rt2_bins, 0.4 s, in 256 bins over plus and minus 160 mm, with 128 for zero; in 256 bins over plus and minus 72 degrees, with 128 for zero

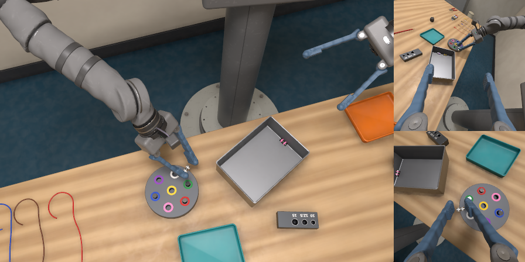R 493 -238 60, 37 43 -82, 76 -65 0, 27. L 381 89 243, 25 -81 -53, -86 -44 27, 124. Camera 783 -224 937, -40 2 -92, 9 100 -2

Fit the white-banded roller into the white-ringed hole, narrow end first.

0 122 132 126 119 131 89 208 128 128 128 128 128 128 0
